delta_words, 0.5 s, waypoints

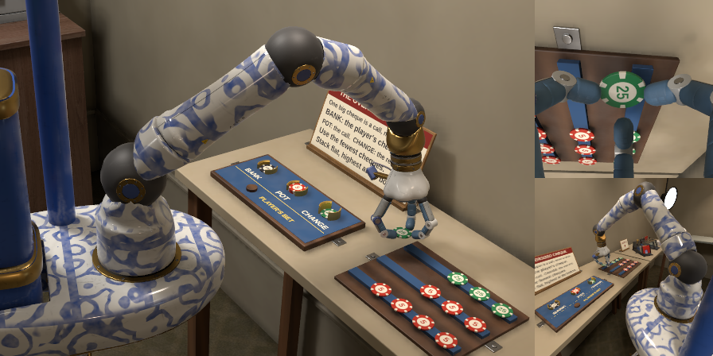R 330 867 1287, 14 98 -15, 97 -10 20, 36, tips 0 -30 133, 23 14 133, -19 11 131. Base. Camera 912, 3 50 86, 100 -5 0

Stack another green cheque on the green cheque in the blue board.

R left 95 away 78 cw 3 close 15t500502499i498497499m500500500
